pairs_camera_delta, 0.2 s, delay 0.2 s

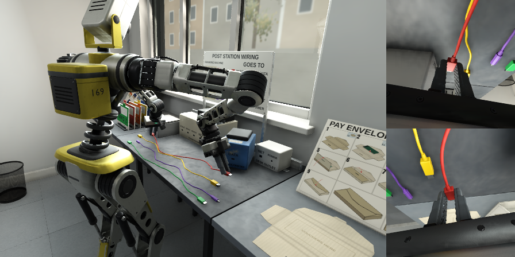R 124 162 887, 35 94 -6, 69 -22 69, 15. L -235 25 1328, -23 68 70, -91 11 -40, 15. Base. Camera 1248, 2 -95 -31

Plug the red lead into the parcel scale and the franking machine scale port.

R: position x=-53 y=-50 z=+89 rotation rx=+0.2 ry=-17.7 rz=-5.5 grip=-15 | L: position x=-19 y=-27 z=+3 rotation rx=-0.6 ry=+16.5 rz=+5.8 grip=-15 | base forward=+0 left=+0 turn_left=+0.0
